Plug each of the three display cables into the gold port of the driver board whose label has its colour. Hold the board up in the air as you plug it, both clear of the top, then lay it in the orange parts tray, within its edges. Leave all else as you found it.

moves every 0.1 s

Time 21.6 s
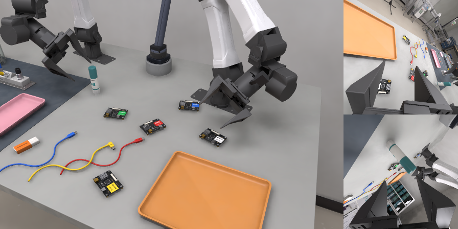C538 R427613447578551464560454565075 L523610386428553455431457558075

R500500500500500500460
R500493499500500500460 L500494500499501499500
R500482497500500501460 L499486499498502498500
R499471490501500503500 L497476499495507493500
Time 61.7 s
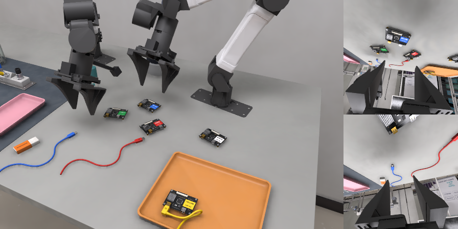C538 R436618400475583450586495450060 L479616434461575447585507448075

R467519482497524502500 L499528535495510502500
R474523486497517502500 L501528523496508502500
R482521491498511501500 L501523511
R489516494 L501517503498503501500
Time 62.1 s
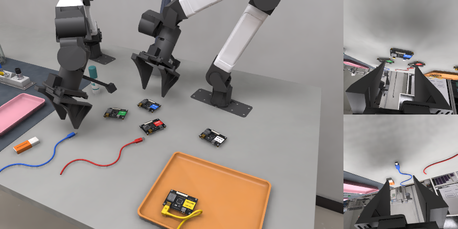C538 R428624395464581453575495434060 L479625441455573448580507441075

R494510497 L500510499
R497507499
hold
L500501499499500499500
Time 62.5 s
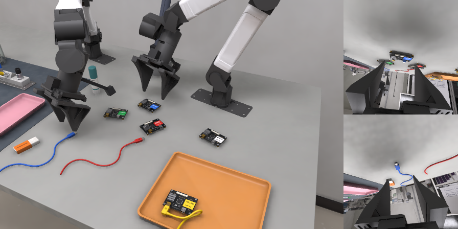C538 R427625395464580452575494434060 L479626441454572448580507441075

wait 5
L500500500500500500500
hold
hold
R497510501501502501470 L499505498
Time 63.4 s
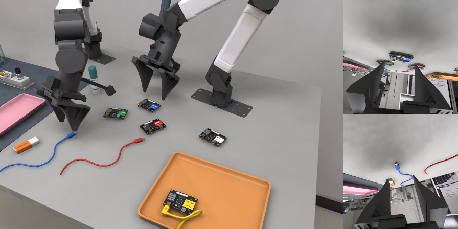C538 R427625395464580452575494434060 L479627441455572448580507441075

R496515500 L498510497501499499500
R495520500502502502500 L497514496
R496522500501502502500 L497516496501498499500
R496520500 L498514497
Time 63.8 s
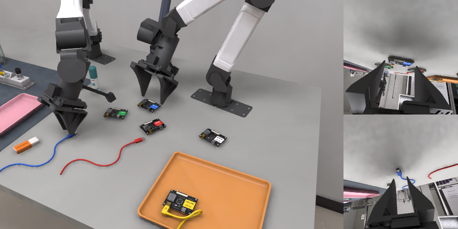C538 R427631395462580454574496433030 L478631440456573447581507442075

R497517501 L500512499
R498513500 L501509500
R499510500 L501507500
R497509500 L501506499
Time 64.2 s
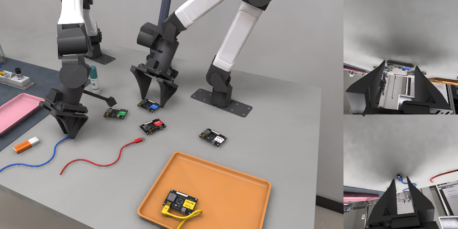C538 R426634395462580454574496432030 L478634440456573447581507442075

hold
R499508501 L501505500
hold
R497509501501501500500
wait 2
R499508501501501500470 L501505500501500500460
L501505500501500500460
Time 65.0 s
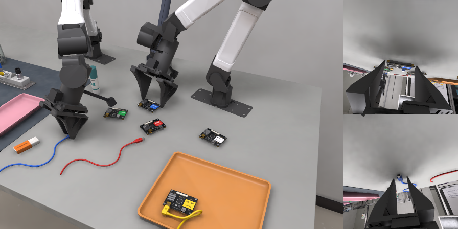C538 R427634395461580454573496432024 L478634440456573448581507442069

L501505500501500499460
L501505500501500499490
L501505500501500499490
L501505500501500499490
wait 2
R499502500 L501500500
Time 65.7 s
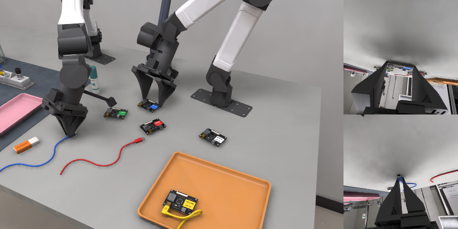C538 R426634395461580454573496432010 L478634440456573448581507441064

R499491500500500500500 L501491500500499500500
R500477499499501495500 L498475501501499500500
R501464499498503487500 L491455501503499502500
R503458500495505475500 L484444502506498505500
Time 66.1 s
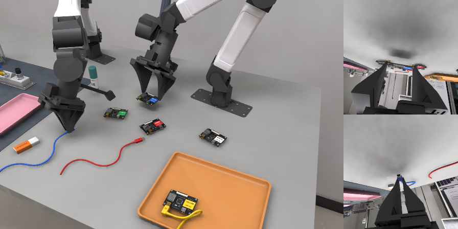C538 R426628395467583455571490431010 L476624440456574449581508442064

R504460502491508462500 L481446499509497507500
R501462505487511453500 L478454498512496510500
R497463510484512450500 L472460497515495514500
R491459513480512450500 L464463497519493520500
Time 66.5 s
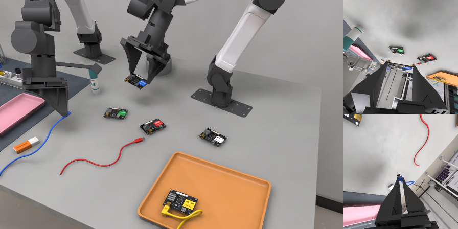C538 R426615396506582443545446429010 L468609439449574457582527449064

R485450516476512452500 L454463497523492526500
R478441520472511457500 L445461496527491531500
R472433523470511464500 L438459493531491535500
R471431523470510472500 L435453489535492538500
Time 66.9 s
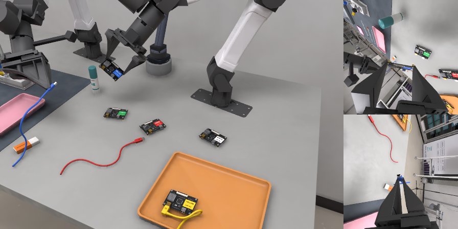C538 R418595402530549418500414449010 L449597437427563473568568472064

R472434521473509480500 L439447483537494540500
R478444517477509487500 L452447479536497538500
R486456513483508491500 L465450477533500533500
R497469509488505493500 L476457479529503527500
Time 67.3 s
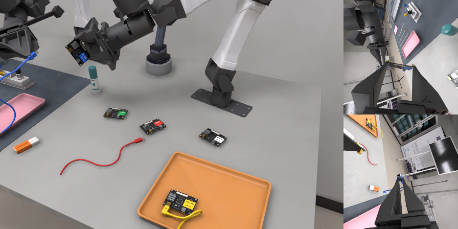C538 R411578407526522406482405473010 L433579430406533490532594508064

R508479506493502495500 L483463482523504521500
R512487504496501497500 L488473489517504515500
R515492503498500498500 L491483496
R512495502 L493489500505501504500
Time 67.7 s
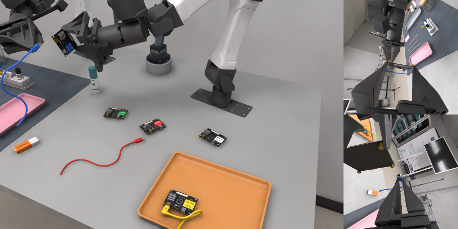C538 R414574408525517405478405477010 L429572427402519499518595525064

hold
hold
L498494501
hold
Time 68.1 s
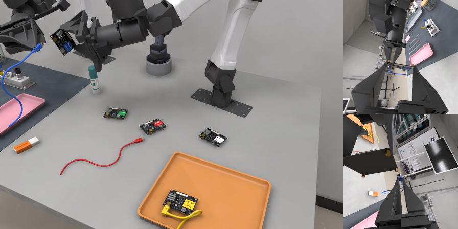C538 R415574408526517405477405477010 L429571427402519498518595526064

L498495501500501502500
hold
hold
L499495501
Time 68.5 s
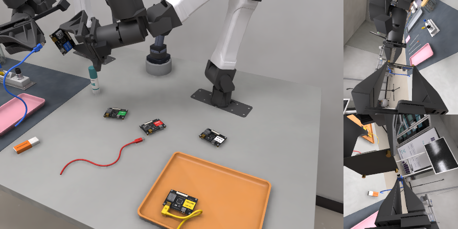C538 R415574408526517405477405477010 L428571426402519499518595526064

hold
hold
hold
hold
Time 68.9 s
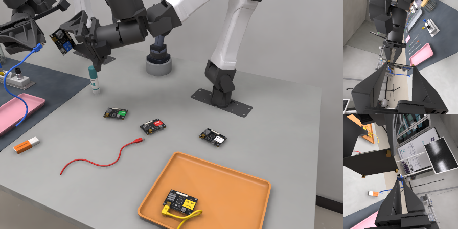C538 R415574408526517405477405477010 L428571427402519499518595526064

hold
hold
hold
hold
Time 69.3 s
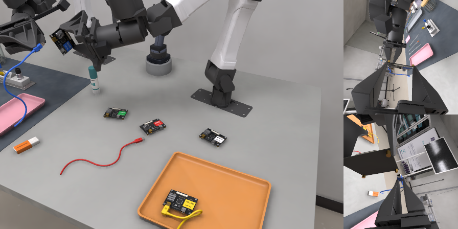C538 R415574408526517405477405477010 L428571427402519499518595526064

R504498503
R508499505499500499500
R510500506499500498500
R510500506
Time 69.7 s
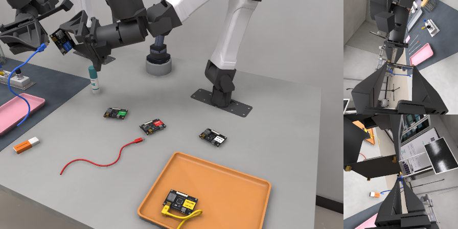C538 R418574410526517405476406477010 L428571427402519499518595526064

R508500506
R505500504500500499500
R503499503
hold
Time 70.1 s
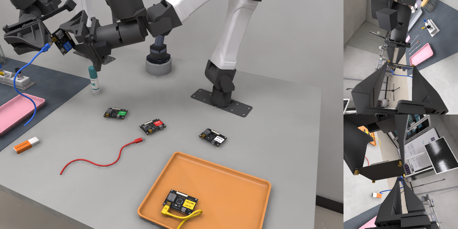C538 R419575411526517405475406477010 L428571427402519499518595526064

hold
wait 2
R502498503500500501500 L500498501500500501500
R504498505 L501500500500500500500
R504498506 L501501500
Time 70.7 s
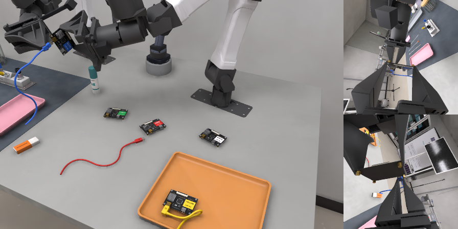C538 R420574412526517405476406477010 L429571426402519499518595526064

R504498504 L500501500
R505497504499499500500 L500501498500499500500
R507496504498497500500 L499503497500498499500
hold
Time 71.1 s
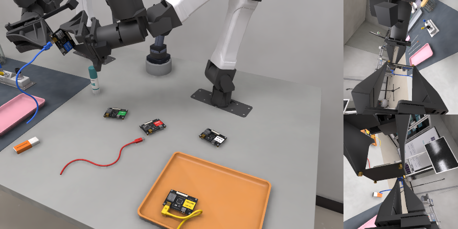C538 R420574412526517405476406477010 L429571426402519499518595526064

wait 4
R508491504496496499500 L500512493501497496500
R510485504494494499500 L500522491502495492500
R512476504491493499500 L502534490503494488500
R514468506488492499500 L503543488504493484500
R516465507487491499500 L504547486505492483500
R519466508487489499500 L503546483504491483500
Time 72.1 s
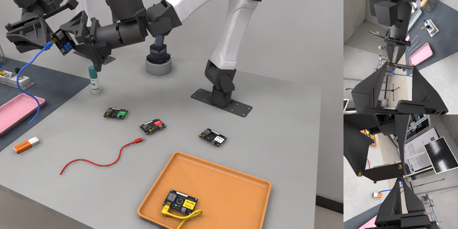C538 R420574412526516405475406477010 L429572426402520498519594527064

R524473511490487499500 L501535478503489487500
R528480514493485499500 L499523473501487492500
R528481514494485499500 L498520472501486493500
hold
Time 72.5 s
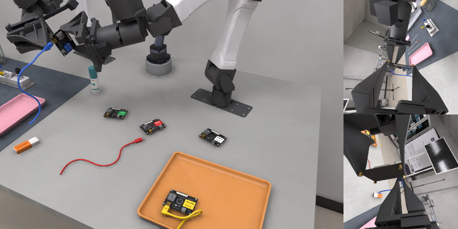C538 R421574412527516405476406477010 L429572426402520497519594527064

L498520473501487493500
hold
hold
R536473520492480500500 L499527465501483491500
R544466527490475501500 L499533457501479489500
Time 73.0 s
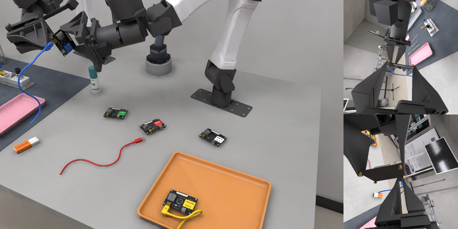C538 R421574412528517405476406476010 L429572425402521497519594527064

R553460533486471499500 L500540449501475486500
R561455539482468497500 L501547441501471484500
R567452544483465497500 L503553434501467482500
R571449547485462500500 L504557429501465481500
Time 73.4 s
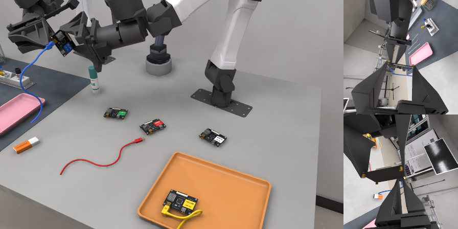C538 R422573413529515406474406478010 L429573425402521496519594527064

R569453546484460500500 L504558429501465480500
R567456546482459499500
R568452546480460501500
R566451544481464504500 L504554432501467482500
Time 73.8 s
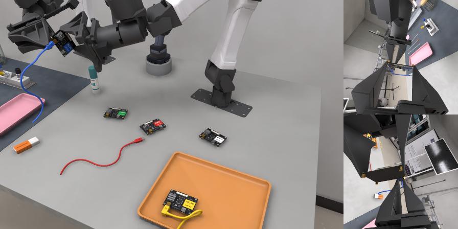C538 R422573413530515406475406478010 L429573425402521496519594527064

R548464529487474502500 L501539450501476487500
R530478515492483499500 L498524469501485492500
R526480512493485498500 L498521472501486493500
R527479512 L498522472501486493500
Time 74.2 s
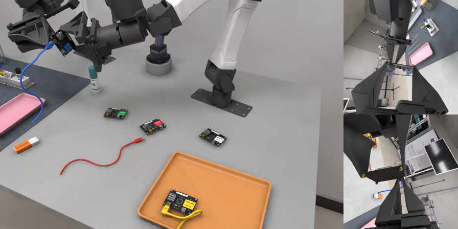C538 R421574413528516405475406477010 L429572426402520497519595527064

hold
L498522471
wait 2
R506496504499498499500 L500503496500498499500
R487510497504509500500 L502487517499508505500
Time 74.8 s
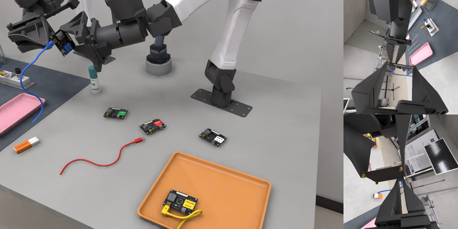C538 R421574413528516405475406477010 L428572426402520497518595526064

R483513495505511500500 L503485521499510506500
R485511497504509500500 L503486517499509505500
R496505501502503500500 L502492509500505503500
R503499503500499500500 L500498500500500501500
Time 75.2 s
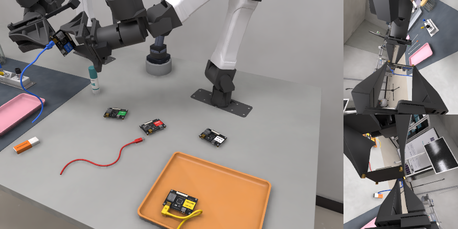C538 R420574413525516405474406477010 L429572427402519499518595526064

R504499503500498499500 L499499499500499500500
R502499502 L499499499
R502499502
hold
hold
R500500500500500500500
hold
hold
hold
R500500500
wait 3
R500500500500500500516
hold
hold
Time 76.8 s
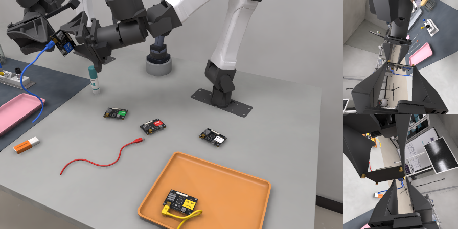C538 R421574413526516405474406477026 L429572427402520498518595526064

hold
R500500501
R499500504
R498500508
R494499515
R487499519500499502500 L499500496499499500500
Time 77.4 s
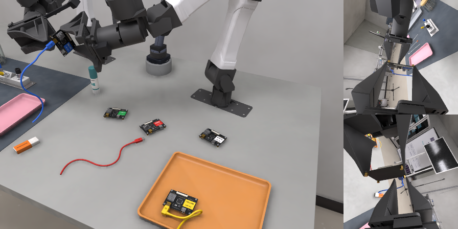C538 R420574415526516405474406477026 L429572426402520498518595526064

R476500523501498507500 L500504481495495497500
R469502522501497513500 L501508464490491494500
R470509516502494520500 L506509442485486491500
R477513506502492524500 L511509429481483489500
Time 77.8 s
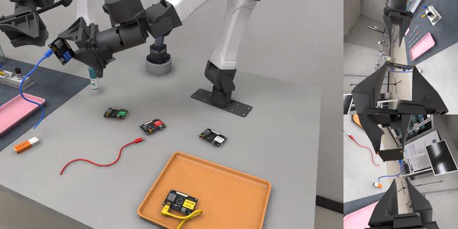C538 R411576422527521406488404475026 L429575416404526488523595519064

R484513499502491527500 L518509422480481487500
R488513495502490527500 L524510422480481485500
R493513493502488527500 L532510424481482483500
R495514491501487527500 L538510427482483481500
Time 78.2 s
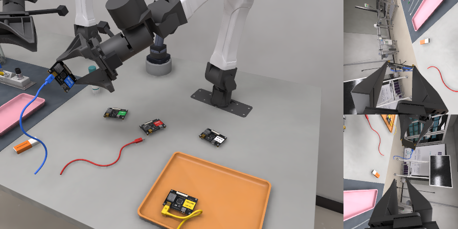C538 R406580421529532410522406474026 L437580390416537461538592504064

R494514491501487527500 L544510430484484480500
R495514491501486527500 L550511433485485478500
R497514491501485526500 L555511437487486477500
R497514491501484526500 L559511441489487477500
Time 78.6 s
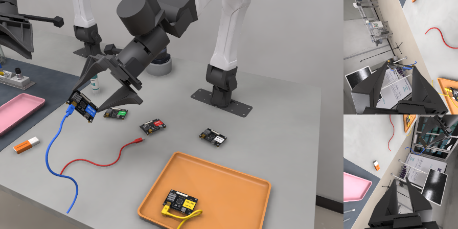C538 R404585418531542415555419480026 L454585367436547440561579498064

R496514491501482526500 L564511446491487476500
R495514492501481526500 L569512451492488476500
R495514492500480526500 L572513457494489475500
R496514493500479526500 L574514463496490475500
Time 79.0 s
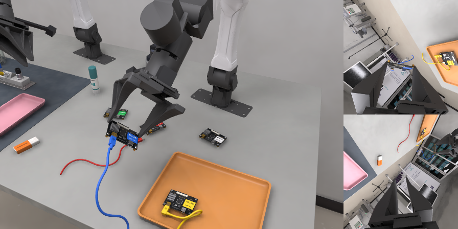C538 R403590415534553422580440494026 L477590350461557427581558501064

R496513493500477527500 L576515469498490474500
R495512493500475527500 L578518475500490474500
R495512494499472527500 L577524481502491475500
R494512494499470526500 L575531487503492476500
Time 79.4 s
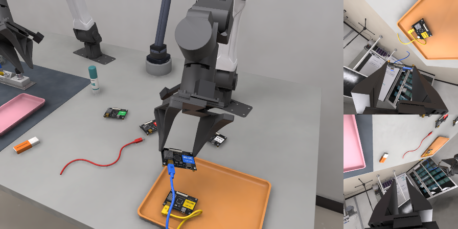C538 R401594413537564432593468520026 L504597341488565424595530511064

R494511495499468525500 L570540494505493478500
R493509496498468524500 L562549502506494481500
R494507497498470521500 L547553508505496486500
R495505498498475516500 L532551512504497490500
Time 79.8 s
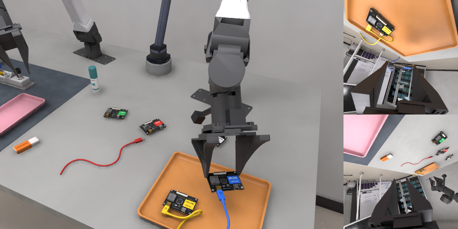C538 R399597412540573445584495555026 L525612341509569428598507519064

R497503499499481511500 L518542512
R497502500499486508500 L510533511
R498502500499490505500 L505522508
R499502499500494503500 L504515506
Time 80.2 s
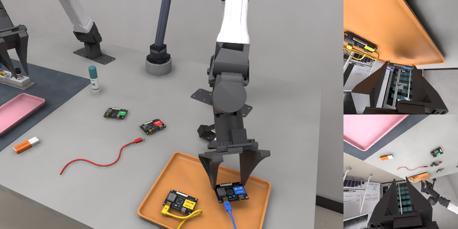C538 R398597412542577451572505569026 L529625345513570430598502520064

hold
R500501499500499501500 L502504501
hold
hold
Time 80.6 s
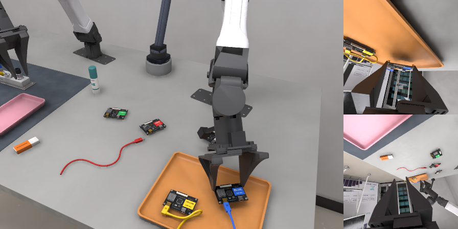C538 R398597411542577452570506571026 L529627346513570430598502520064

hold
L503507501500500497509
R500501500 L503513502500500495500
L504516502
L502514501
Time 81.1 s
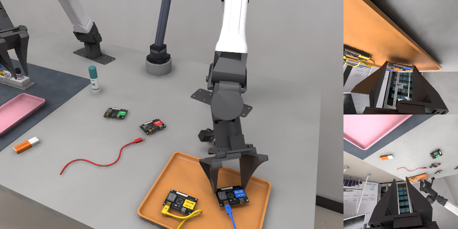C538 R398597411542577452570506571026 L530630347515570430598499520065

L500511500
L500508500
L501508501
L500508502
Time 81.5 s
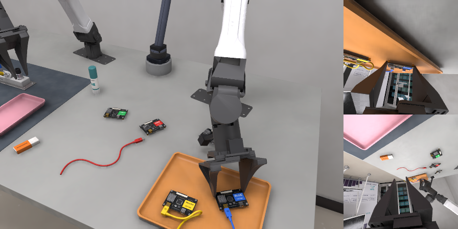C538 R398597411542577452570506571026 L530632346515569429598499520065

L501504502501500499500
L501501503
L500500503501500499500
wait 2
L501498501500500499511
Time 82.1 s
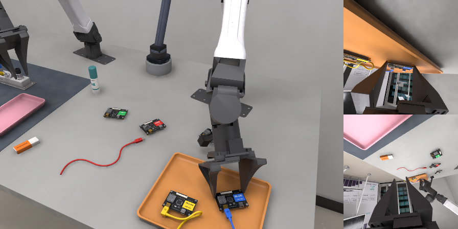C538 R398597411542577452570506571026 L530631345515568428598499520067

L501495500
L500493500
L499489500
L500482499499500500500
